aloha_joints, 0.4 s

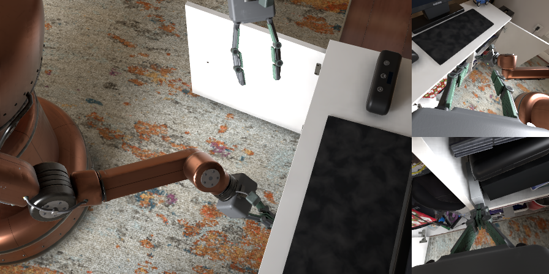R joints 51 -5 -27 53 -30 -48 58, 834 22 322, 71 0 -71, 0 -100 0, 0. L joints 39 54 0 120 81 -79 -20, 707 235 645, 33 -62 -71, -88 -47 0, 66. Torso joints 66. Camera 881 -548 1829, -17 44 -88, 95 32 -3
[0.686, 0.950, 0.005, 2.097, 1.415, -1.374, -0.345, 0.48, 0.894, -0.093, -0.475, 0.922, -0.526, -0.835, 1.019, 0.00, 0.066]

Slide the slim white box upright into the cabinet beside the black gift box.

[0.686, 0.950, 0.006, 2.097, 1.415, -1.374, -0.345, 0.48, 0.737, -0.090, -0.518, 1.157, -0.560, -0.935, 0.968, 0.29, 0.066]
